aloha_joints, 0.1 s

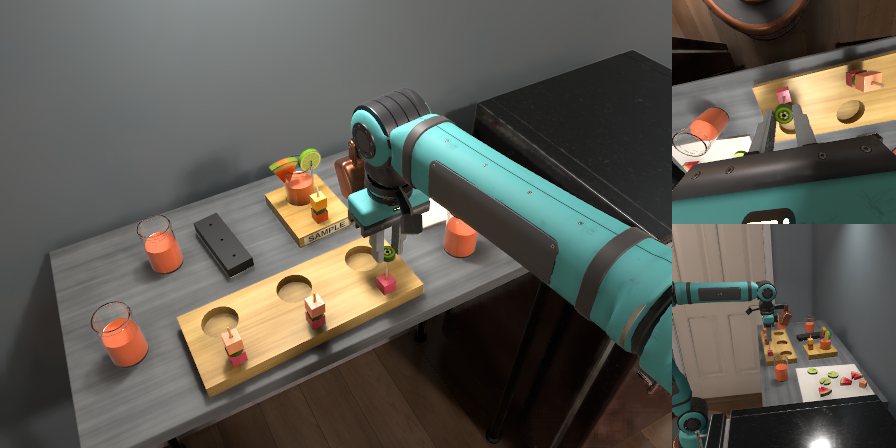R joints -16 -18 112 0 86 5, 450 115 1003, 0 1 -100, -20 98 1, 24. Base. Camera -83 330 1625, 69 -18 -70, -29 -96 -5
[-0.284, -0.322, 1.960, 0.007, 1.502, 0.086, 0.22, 0.000, 0.000, 0.000]

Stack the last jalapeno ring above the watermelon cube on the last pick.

[-0.285, -0.323, 1.974, 0.007, 1.488, 0.086, 0.21, 0.000, 0.000, 0.000]
